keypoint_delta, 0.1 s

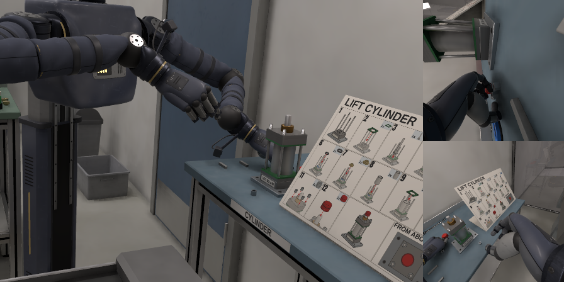R 16 222 1054, 48 71 52, 73 -1 -68, 12, tips 15 28 125, 15 66 126, 6 43 74, -10 40 66, -21 39 59. L 256 424 1328, 68 65 33, -50 8 86, 13, tips 17 -27 106, 17 -67 108, 6 -43 74, -10 -40 66, -22 -39 60. Base. Camera 427, 2 26 97, 100 -9 0

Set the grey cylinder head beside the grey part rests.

R500500500504500497497500503t500500500i500501500m500500500r500500500l500500500 L500501500504500494497501506t501495500i501505500m500500500r500500500l500500500 B500500500
